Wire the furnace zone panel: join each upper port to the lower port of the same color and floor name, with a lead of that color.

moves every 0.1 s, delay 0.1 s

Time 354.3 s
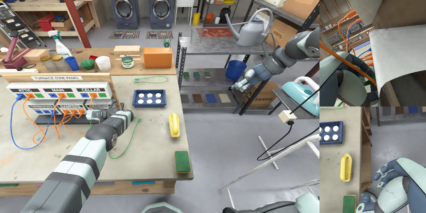C548 R565580345424557468527572564020t514517591i514562592m505537562r492534555e597522272 L401651368455580540589541519001t512470589i515452592m505462553r492464547e454591299 E492549

L501499504
L502499503
L502500503
L501501504
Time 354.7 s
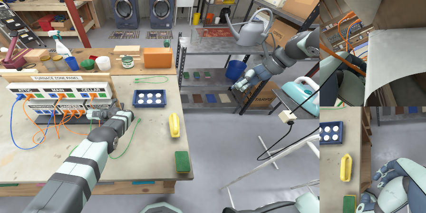C548 R565580345424557468527572564020t514517591i514562592m505537562r492534555e598522271 L401651368455579541589541520000t512470589i516452592m505462553r492464547e455594298 E492549

hold
L500501504
hold
hold
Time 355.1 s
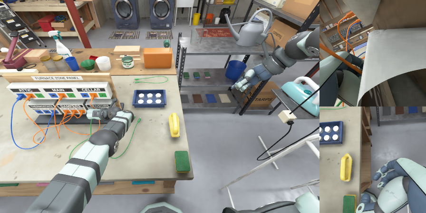C548 R565580345424557468527572564020t514517591i514562592m505537562r492534555e597523272 L401651369455579541589541520000t511470589i516452592m505462553r492464547e454597298 E492549

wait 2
L499501500500500500500
L500500499500501499500
L500500498
L501501498i504519487
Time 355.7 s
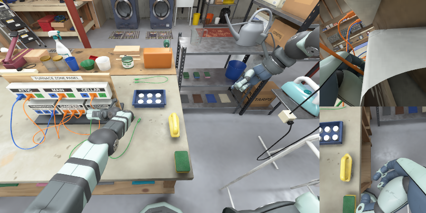C548 R565580345424557468527572564020t514517591i514562592m505537562r492534555e597522272 L401651369455579541589540520000t512470589i516452592m505462553r492464547e454594298 E492549

Lt504488494i502513492m500500502r500501501
L501500498t503499500i500501498m500501506r500502505
Lt502507503i499493500m500500506
Lt501509503i498492500m500500505r500501505
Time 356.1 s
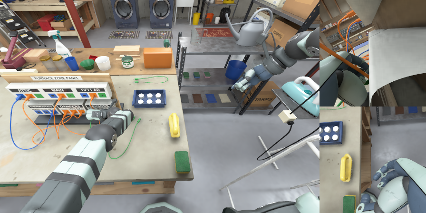C548 R565580345424557468527572564020t514517591i514562592m505537562r492534555e598522271 L401651368455580541589540519001t513470589i516451592m505463555r492465549e454592299 E492549

Lt501509502i498493500m500500504r500501504
Lt501506500i499496500r500500503
Lt501503499i500499500r500500502
Li500501500m500500502
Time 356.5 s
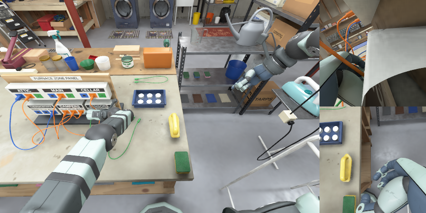C548 R565580344424557468527572564020t514517591i514562592m505537562r492534555e597522270 L402652368456580541590540519014t514479591i514442592m505463561r492466555e454591298 E492549

L498499496t500501499
L499497493t500500499
L500495488
L502491483t499499500
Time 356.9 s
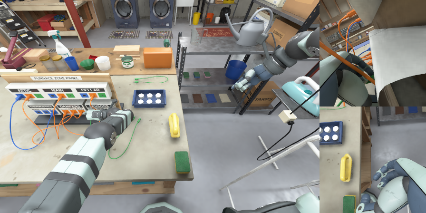C548 R565580344424557468527572564020t514517591i514562592m505537562r492534555e597522270 L402651367456580541590540519014t515480590i514443592m505463563r492466556e453589299 E492549

L504488476t499498501
L505487469
L504488462m500500499
L504490458t500499500e498471499
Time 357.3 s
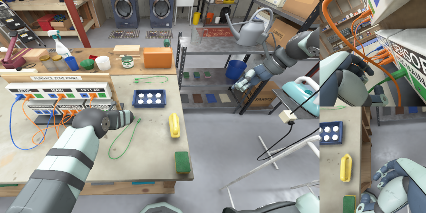C548 R565580344424557468527572564020t514517591i514562592m505537562r492534555e598522270 L404647357456580541590540519013t514479591i514443592m505463563r492466556e452573300 E492549

L502493454e503473497
L501494451t500502500i500498500e511477496
L501495454t500505500i500495500e511483496
L501497460e503491498
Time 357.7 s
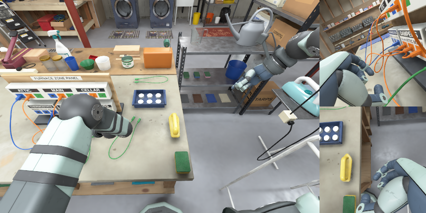C548 R565580344424557468527572564020t514517591i514562592m505537562r492534555e598522270 L406643338456579542590540519012t514478591i514443592m505463562r492466556e453560299 E492549

L500498472e500495499
L499499482e501497499
L499499491
hold
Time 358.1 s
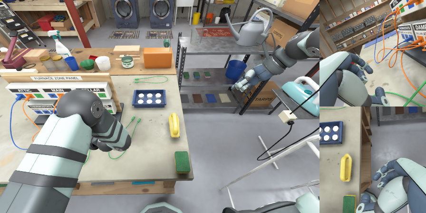C548 R565580345424557468527572564020t514517591i514562592m505537562r492534555e597522271 L406642326456580541590540519019t514483591i514438592m505463562r492466556e454557299 E492549

hold
hold
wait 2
L499501499
hold
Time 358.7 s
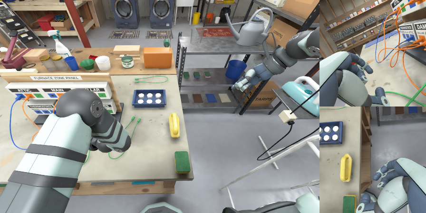C548 R565580345424557468527572564020t514517591i514562592m505537562r492534555e597522270 L407642325455580541590540519019t514483591i514438592m505463562r492466556e454556299 E492549

hold
hold
L497503500499501498500
L493506503499502496500
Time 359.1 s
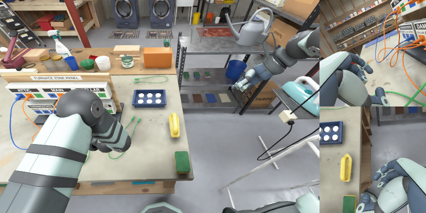C548 R565580345424557468527572564020t514517591i514562592m505537562r492534555e597522270 L406643325456580541590540519019t514483591i514438592m505463562r492466556e454557299 E492549

L487510506498504493500
L483514508496507490500
L481516509495510489500
L481515508495512489500
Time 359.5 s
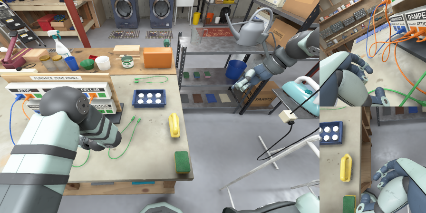C548 R565580345424557468527572564020t514517591i514562592m505537562r492534555e597522270 L401648329469586540595530510019t514483591i514438592m505463562r492466556e446555299 E492549

L483512506496514490500
L486509503497515491500
L488507501496516492500
L489506501496517493500
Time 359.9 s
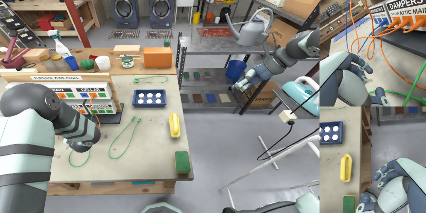C548 R565580344424557468527572564020t514517591i514562592m505537562r492534555e598522270 L395653331490592539598516487019t514483591i514438592m505463562r492466556e432551296 E492549

L490504500497518495500
L492502499496518496500
L494500498496518496500
L496499497496518497500
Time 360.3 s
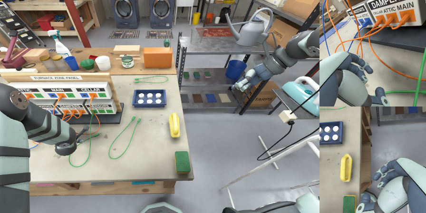C548 R565580345424557468527572564020t514517591i514562592m505537562r492534555e598522270 L392655332507594534592507461019t514483591i514438592m505463562r492466556e421546291 E492549

L497498497496519498500
L497498497496519499500
L498500497497516499500
L498504497498514499500
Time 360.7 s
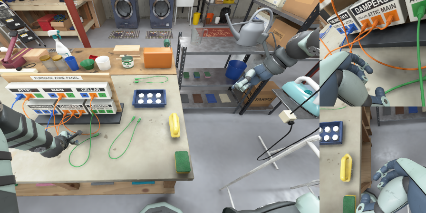C548 R565580345424557468527572564020t514517591i514562592m505537562r492534555e598522270 L391654331517595525577503437019t514483591i514438592m505463562r492466556e413543286 E492549

L499508498498510499500
L499511498498506499500
L500510498
L500508499500501500500
